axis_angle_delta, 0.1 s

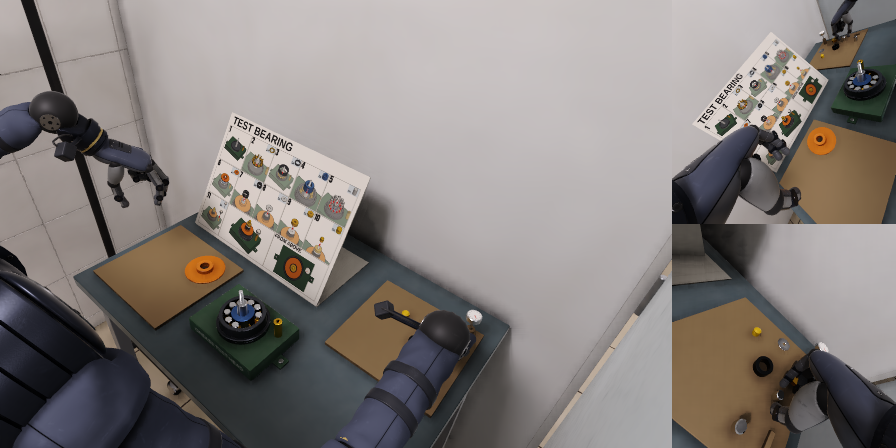R 568 -449 862, 0 0 -100, 100 0 0, 13, tips 15 27 124, 15 67 126, 6 43 74, -10 40 66, -21 39 59. L 484 195 1014, 0 0 -100, -77 63 0, 47, tips 15 -16 125, 24 -78 126, 7 -78 125, -10 -40 66, -21 -39 59. Base. Camera 20 -510 1568, 70 37 -62, 51 -86 6

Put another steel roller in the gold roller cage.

right position: 0.0 0.0 -0.2; rotation: -0.50 -0.78 0.37 0.1; gripper: 1.3; thumb: 0.0 -0.1 0.0; index: -0.1 0.0 0.0; middle: 0.0 0.0 0.0; ring: 0.0 0.1 -0.1; little: 0.0 0.0 0.0
left position: 0.0 0.0 0.0; gripper: 4.7; thumb: 0.0 0.0 0.0; index: 0.0 0.1 0.0; middle: 0.0 0.0 0.0; ring: 0.0 0.0 0.0; little: 0.0 0.0 0.0
base: 0.0 0.0 0.0
